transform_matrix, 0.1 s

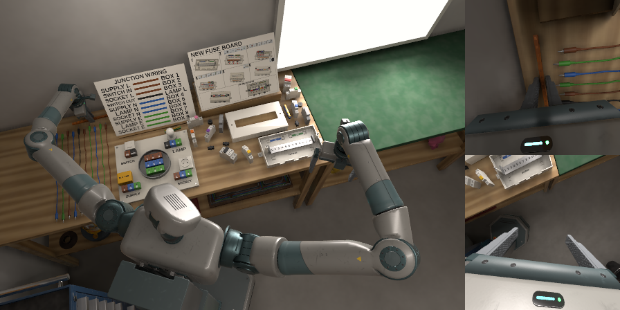R 416 -450 351, 0 0 -100, 0 -100 0, 128. L 590 747 15, 10 7 -99, -84 -52 -12, 19. Base. Camera -130 -271 1408, 44 15 -88, 27 -96 -3
right matrix: 1.000 0.000 -0.002 0.416 0.000 -1.000 0.000 -0.450 -0.002 0.000 -1.000 0.351; gripper: 0.128
left matrix: 0.528 -0.843 0.101 0.590 -0.849 -0.524 0.066 0.747 -0.002 -0.121 -0.993 0.015; gripper: 0.019
base: 0.000 0.000 0.000

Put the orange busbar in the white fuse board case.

right matrix: 1.000 0.000 -0.001 0.416 0.000 -1.000 0.001 -0.449 -0.001 -0.001 -1.000 0.351
left matrix: 0.527 -0.844 0.103 0.591 -0.850 -0.523 0.063 0.745 0.000 -0.121 -0.993 0.015
